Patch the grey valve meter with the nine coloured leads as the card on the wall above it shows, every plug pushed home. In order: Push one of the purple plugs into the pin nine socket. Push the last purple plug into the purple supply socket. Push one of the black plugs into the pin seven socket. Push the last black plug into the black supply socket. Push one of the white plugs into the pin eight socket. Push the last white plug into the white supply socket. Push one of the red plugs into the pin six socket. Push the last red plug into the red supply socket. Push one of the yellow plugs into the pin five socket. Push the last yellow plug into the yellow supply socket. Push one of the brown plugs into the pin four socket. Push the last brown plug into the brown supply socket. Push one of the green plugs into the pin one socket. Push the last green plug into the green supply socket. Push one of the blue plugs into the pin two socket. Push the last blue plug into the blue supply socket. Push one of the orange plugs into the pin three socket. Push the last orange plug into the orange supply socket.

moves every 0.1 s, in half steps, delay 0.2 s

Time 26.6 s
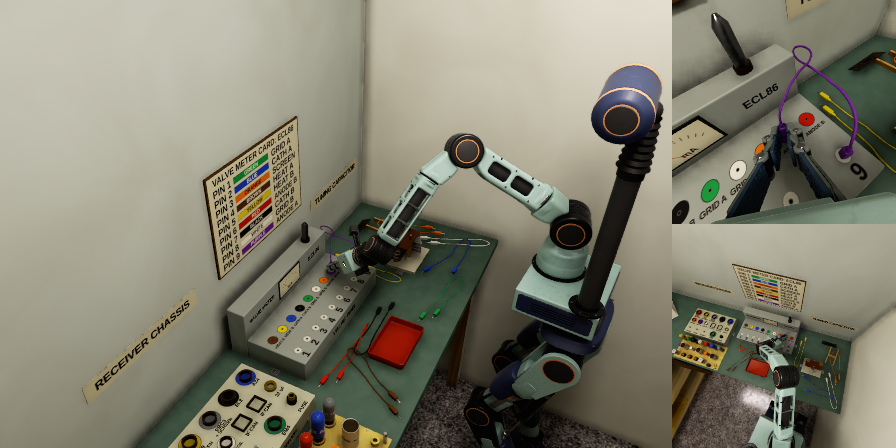C535 R498780602455567559579499562010e585671589

R500526500
hold
R498528502493500495500
R498526502
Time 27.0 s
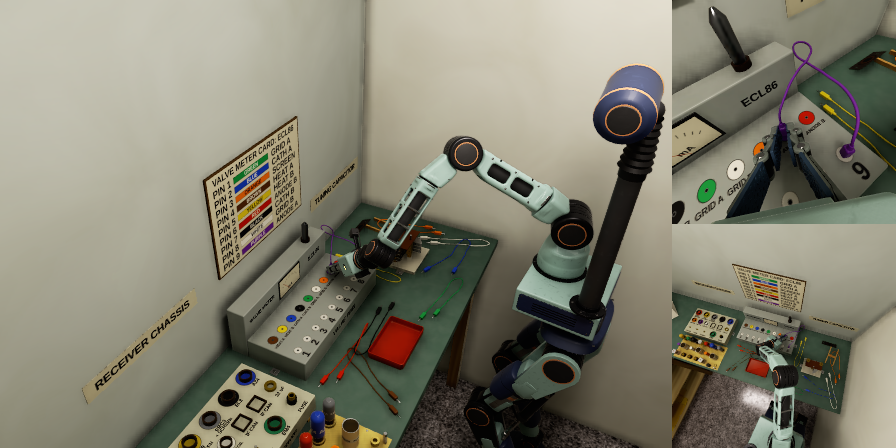C535 R498781602454565560579499562010e584673588

R498526502491500493500
R498524502491500493500
R498516502495500495500
R500508500500500498500
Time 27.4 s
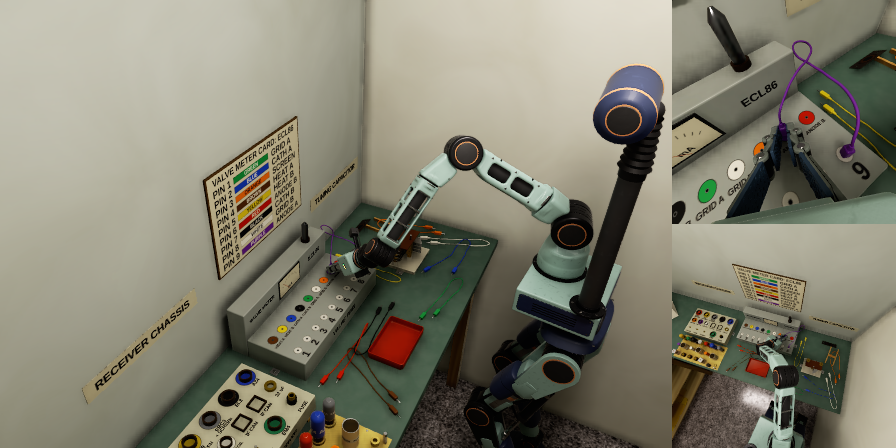C535 R498781602455567559579499561010e585672589

R500502500500500500500
R500498500500500500500
R500496500500500500500
hold
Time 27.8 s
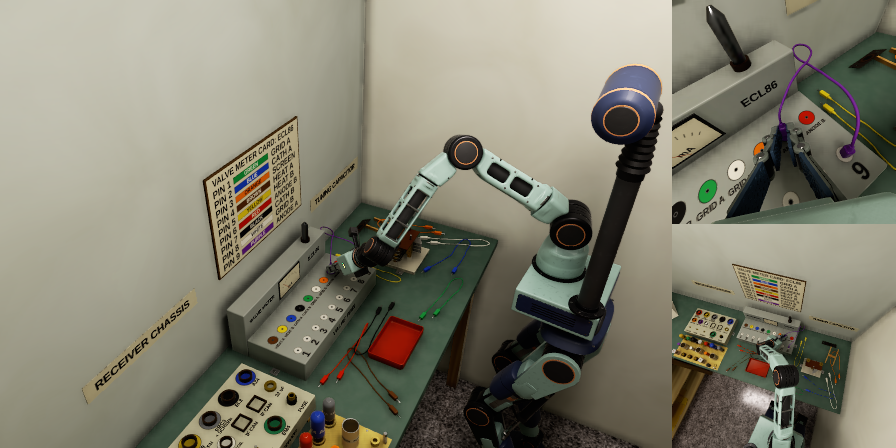C535 R498781602455567559579499561010e585672589

hold
R500496500500500502512
hold
hold
hold
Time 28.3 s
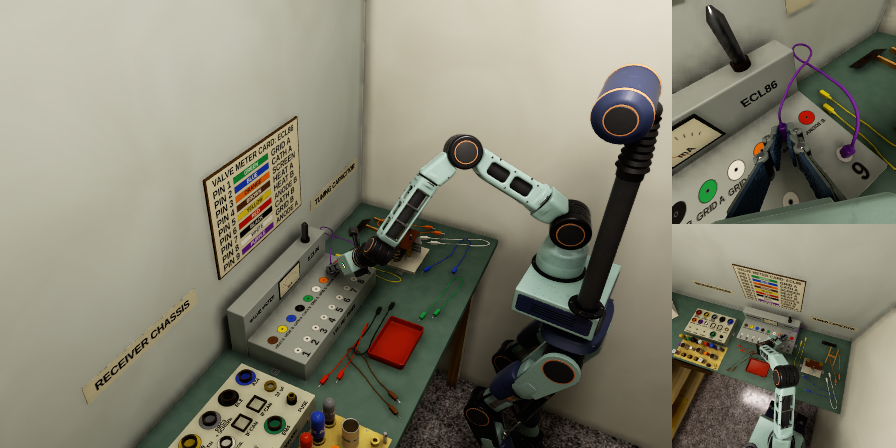C535 R498780602455567559579500561016e585671589

R508492490
R520470476
R525460469498506502500
R522468474495518509500
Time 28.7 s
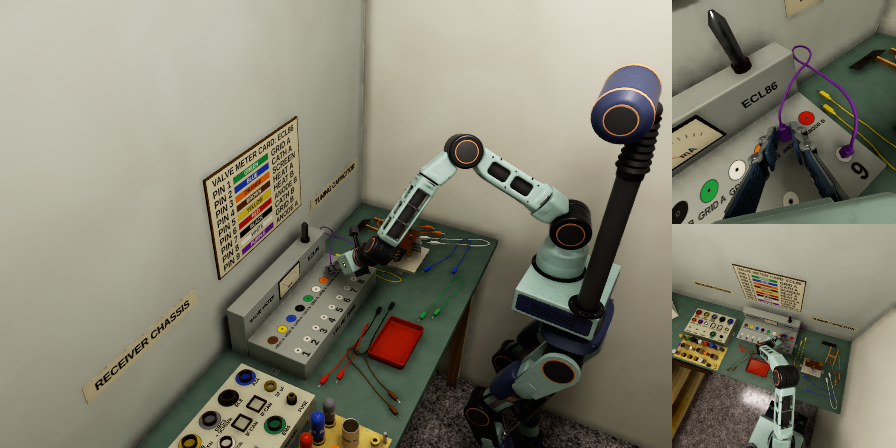C535 R498780602455567559579500561023e585671588

R513480481494528513500
R511486484493534517500
R511488484493534519500
R512490486495534519500
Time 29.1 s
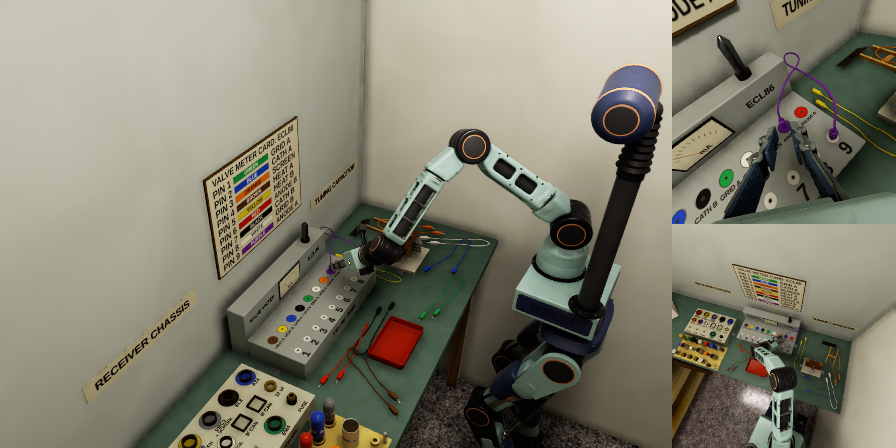C535 R503773596457566562585506552023e588666585

R512490486495532519500
R514490487496532521500
R514490487496532521500
R512492488496532521500
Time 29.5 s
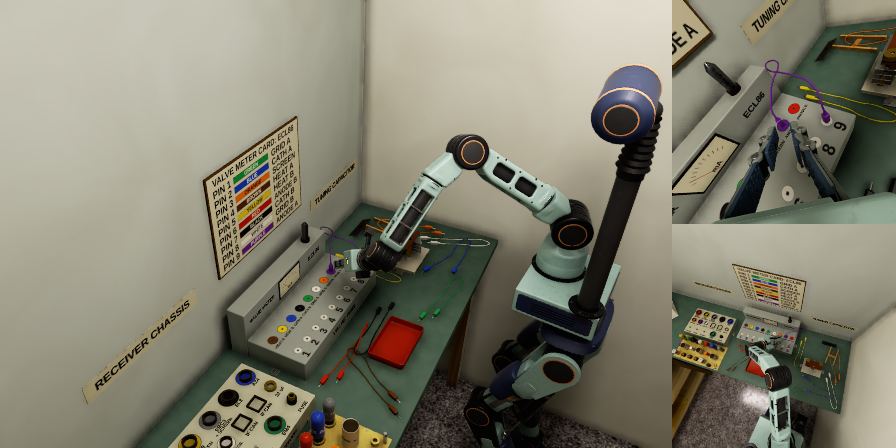C535 R506770592465563570594523526023e585668579

R514494485496532523500
R514494487496530523500
R516494485496530523500
R514494487498530525500
